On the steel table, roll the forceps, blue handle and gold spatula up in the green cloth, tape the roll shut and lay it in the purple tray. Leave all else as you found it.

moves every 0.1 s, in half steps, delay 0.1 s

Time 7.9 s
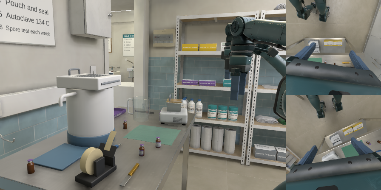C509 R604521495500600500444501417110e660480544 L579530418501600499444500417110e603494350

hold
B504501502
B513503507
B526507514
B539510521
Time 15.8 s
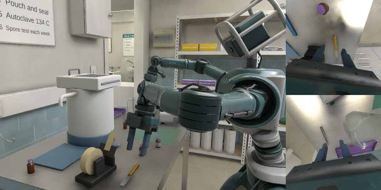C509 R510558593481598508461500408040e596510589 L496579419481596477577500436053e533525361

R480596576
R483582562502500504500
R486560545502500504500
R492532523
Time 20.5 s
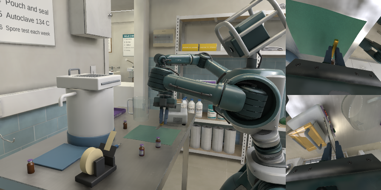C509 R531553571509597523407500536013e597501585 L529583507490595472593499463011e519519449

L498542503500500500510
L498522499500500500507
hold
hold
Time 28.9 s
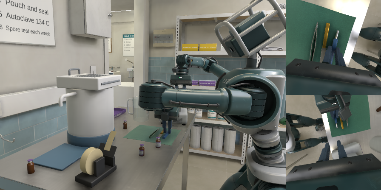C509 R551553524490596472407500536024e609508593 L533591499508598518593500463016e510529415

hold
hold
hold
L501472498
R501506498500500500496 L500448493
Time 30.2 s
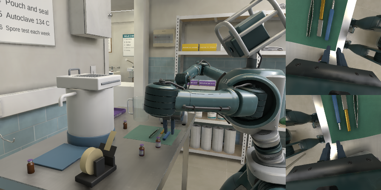C509 R550581517493598481407501536020e596513590 L533582474508598519593500463020e514526389

R500500500 L500500500
hold
R500504500 L500504500
R497522501 L500522504e498502508
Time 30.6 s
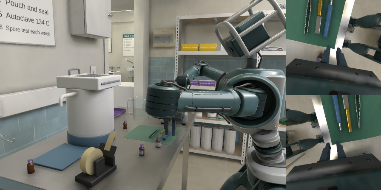C509 R550583516492598481407500536020e594514589 L533583472508598518593500463020e515526388

R496540502 L498540508
R496544502 L498544508
R497538501 L500538504
R500530500 L501530503
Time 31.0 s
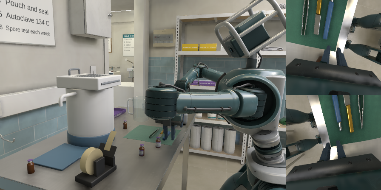C509 R550589517493598481407500536020e593517589 L533589473508598518593499463020e514528389

R500524500500500500493 L499526502500500500493
R500514500
R499514502501500498491e493500496 L497508501500500500491
Re495498497 L496508500500500500495
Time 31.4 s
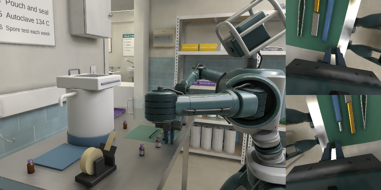C509 R549593517492598481407499536013e592519589 L533593474508598519593500463013e514531390

R499514502499500497495 L496508500498500499495
R498514503
R498514503 L497508501
R498514503 L496508500
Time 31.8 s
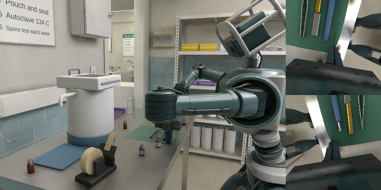C509 R549593517492598481407499536002e592518589 L532593474507598518593500463002e514531390

L495508501
R498514503
hold
R498514503
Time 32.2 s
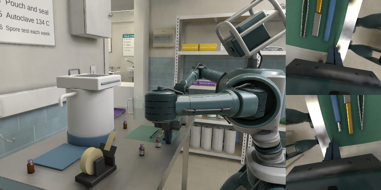C509 R549593517492598481407500536002e592518589 L532593474508598518593500463002e514531390

hold
hold
R507494500 L505490496
R514476496 L513472494
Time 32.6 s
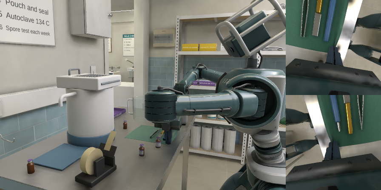C509 R549593517492598481407500536002e592518589 L532593474508598518593500463002e514531390

R515458495 L515456495
R512450495 L512450495
R500450500499500497500 L500452500499500497500
R488454505497500494500 L485456505499500495500
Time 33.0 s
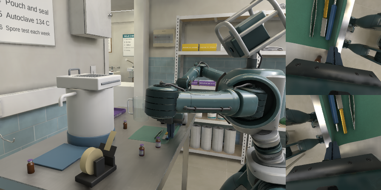C509 R551584516493598481407500536002e594515589 L534584473508598518593500463002e514527389

R476460509496500491500 L474462508496500491500
R468468512497500489500 L467470513495500488500
R459482516496500486500e481496489 L458482517495500485500e494494519
R452494519493500484500e475504488 L452494519494500483500e492498526
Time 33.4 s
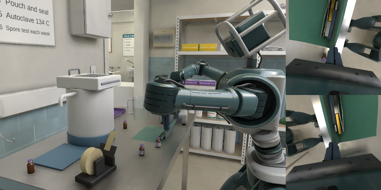C509 R546576518499598479407507536002e594513588 L529577475515598515593492463002e514524391

R450504522492500482500e469510485 L451504518494500483500
R451512521494500483500 L452512519494500483500
R455522518494500483500 L453522517495500485500
R459530516495500485500 L459530516495500485500
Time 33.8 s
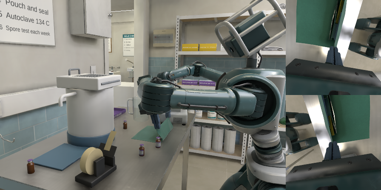C509 R536578522512596474409521536002e587514585 L518578479528596511591478464002e512525397

R467536513495500488500 L468536512495500488500
R473538510497500494500 L476538509497500494500
R482536508499500497500 L483536506
R490532506500500500518 L488532505500500500518
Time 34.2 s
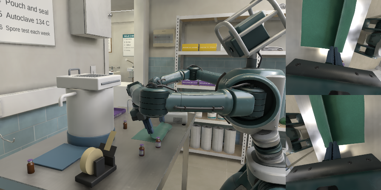C509 R529585525520594471411530535002e581520582 L512586482535594508589470465002e511530403

R496522502 L495520501
hold
hold
R497496501 L497496501
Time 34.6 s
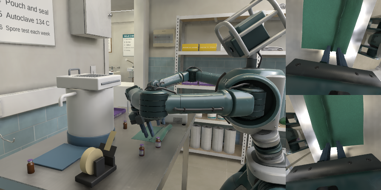C509 R528589525520594471411530535020e580523582 L511589482535594508589470465020e510532404

R484478504502500504500 L486480508502500504500
R467462509504500509500 L469464517504500509500
R440466512509500524500 L447466532508500523500
R420480514512500535500 L431478544512500535500
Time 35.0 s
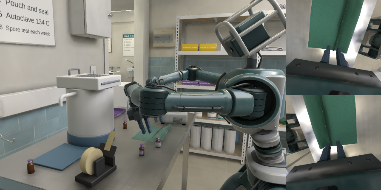C509 R523583526515595473410524535020e579521581 L507585484530595510590475464020e510530405

R422492515513500533500 L435490541512500535500
R440496512512500528500e491484488 L447494532512500528500e500486512
R467498506507500516500 L471500518507500516500
L490500506
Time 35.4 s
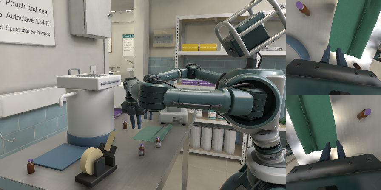C509 R509582529494598481407501536020e577518578 L495583492509598518593498463020e510527409

hold
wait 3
R502502501 L503500499
hold
hold
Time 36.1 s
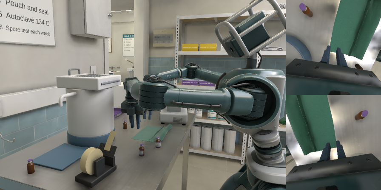C509 R509582529493598481407500536020e577517578 L494583493508598519593500463020e510526409

hold
R503522499 L500524500
R504542498 L500544500
R503548499 L500550500
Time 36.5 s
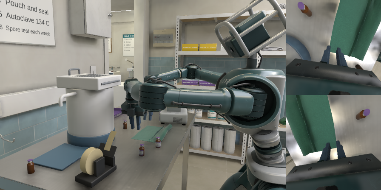C509 R509585529493598481407501536020e577518578 L495586492508598518593499463020e510527409

R503540499 L500538500
R503532499 L502530501
R500526500500500500494 L501526498500500500493
R500514500 L501516498
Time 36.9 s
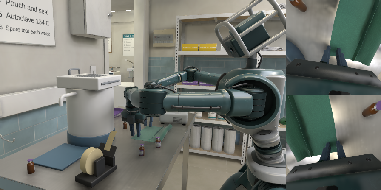C509 R510593529493598481407501536020e576522578 L495593492508598519593499463020e510531409

R503508499500500500490 L501506498500498500489
L503506499
R504508500500500500495 L503506499498500499495
hold
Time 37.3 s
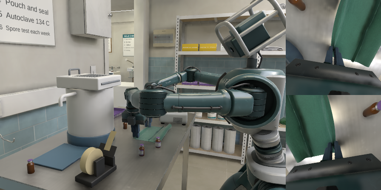C509 R510593528493598481407500536005e576522578 L495594492508598519593500463003e510532409

L504506498
R504508500 L504506498500500500500
L504506498
R504508500
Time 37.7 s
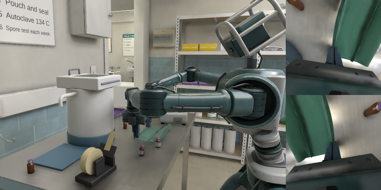C509 R510593528492598481407499536002e577522579 L496594492507598519593500463002e510532409

hold
hold
hold
R516482496 L516482493
R532458488 L533456487
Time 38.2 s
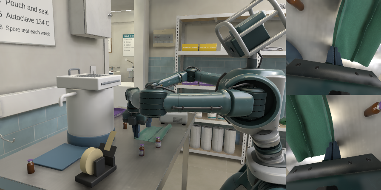C509 R511593528492598481407500536002e577522579 L496594492507598519593500463002e510532408

R542438483502500501500 L545438482501500503500
R548438481502500504500 L551440479
R553446480502500508500 L556448479503500506500
R560458476504500509500e538462517 L560458476503500511500
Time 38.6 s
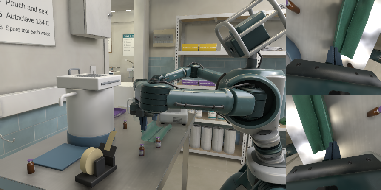C509 R520581525490598483407497536002e582516582 L505582488506598519593502463002e511527403

R566472473504500509500 L566474473503500511500
R569488473503500506500 L570488474502500508500e509482468
R568508474 L568508474e507490479
R562524476 L562524476
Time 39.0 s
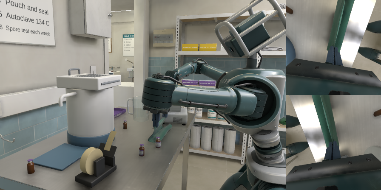C509 R533576519484598485407490536002e589510585 L519577483498597522593510464002e513522396

R550534480500500500500 L551536479
R538540485 L538540485
R530542487 L531542490
R524540491 L524540491
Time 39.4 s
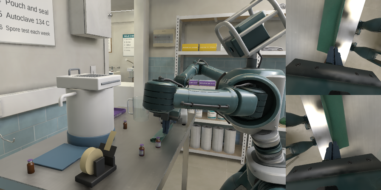C509 R544583516484598485407490536002e591511587 L529584479498597522593510463002e513524393

R520538493 L518538492
R517534494500500500518 L516534493500500500518
R509520496 L509520496
L503506499
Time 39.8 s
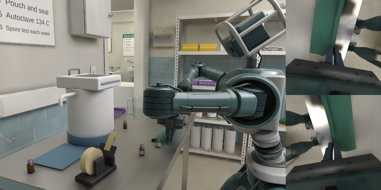C509 R548591514484598485407490536010e590515587 L533592477498598522593510463011e513528393

hold
R499496502500500500504 L500496500500500500504
R495472504499500497500 L494472499502500497500
R489450512499500495500e515474502 L484448500502500492500
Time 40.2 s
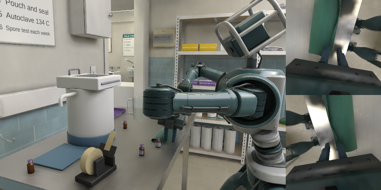C509 R548590514484598485407490536024e590515587 L533591477499597522593510463024e513528393

R474454525495500488500e516482504 L462452499506500485500
R467474534493500484500e510500506 L450472499510502478500
R473490526 L462490499509502484500
R490496510498500496500
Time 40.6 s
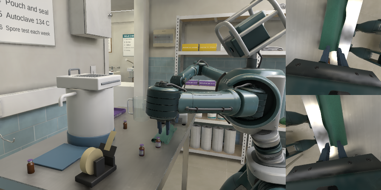C509 R542582519492598482407499537024e592512588 L525583477510596527593500463024e515527387

hold
hold
R500524500 L500522500
R501544503 L502542501
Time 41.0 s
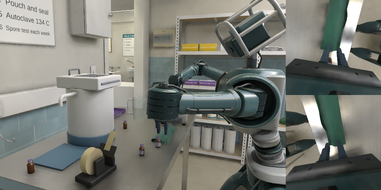C509 R542582520492598481407500536024e593513588 L525583477511595528593500463024e516528386

R502546501 L502546501
R502538501 L502538501
R500530500 L501530498
R500524500500500500490 L500524500498500499492e497504501
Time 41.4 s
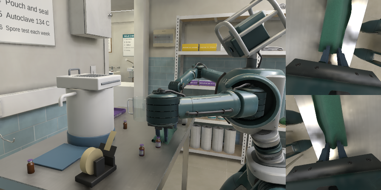C509 R542591520493598481407500536024e591517588 L525592477511596528593500463024e515532386

R497514501500500500490 L497514501e498498503
R496510502501500498490 L497512501498500499490
R496510502501500498495 L496512500498500499492
R496510502501500498495 L496510500499500497493
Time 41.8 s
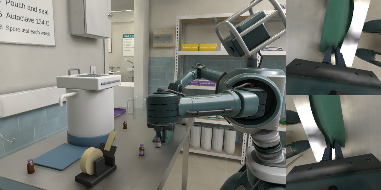C509 R541593520492598481407500536008e590518588 L525593477510595528593501463009e515532387

R495510504 L497510501
L497512501
R495510504 L496512500
R495510504 L495510501
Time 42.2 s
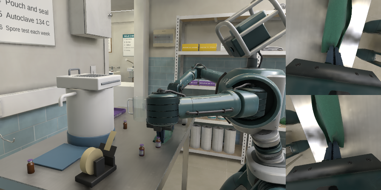C509 R541593520492598482407500536003e590518588 L524593478511595528593501463004e515532387

hold
hold
hold
R498490503 L497492498
R497470505 L494472499
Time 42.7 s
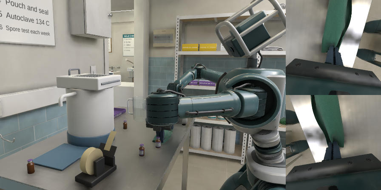C509 R540593521492598482407500536003e590518588 L524593478511595528593500463004e515532387

R494454503498500499500 L493456500
R495452501498500496500e507476500 L495452501499500497500
R488462505496500491500 L488460505496500491500
R482476508495500488500 L482474508494500487500
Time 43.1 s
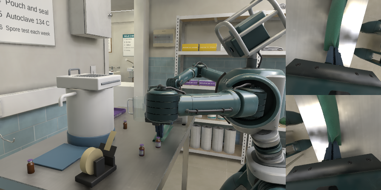C509 R539585522494598481407502537003e591515588 L522586478512595527593499463004e515529387

R479502509495500485500 L479500509493500484500
R479524509494500483500 L479522509494500483500
R479534509494500483500 L479532509496500484500
R482532508495500485506 L482532508496500486506
